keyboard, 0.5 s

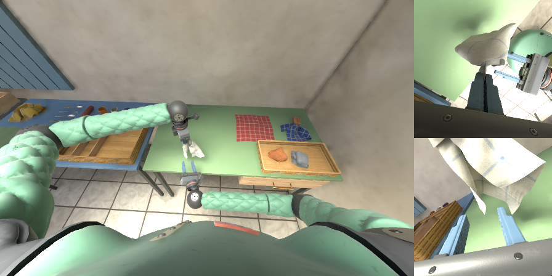R -112 743 378, -27 5 96, 90 36 24, 46. L -121 595 438, 0 100 0, 37 0 -93, 2. Base. Head 0 52. Camera 1667, 0 79 61, 100 0 0

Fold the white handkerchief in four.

R> a8 f1 w27 q1 L> x2
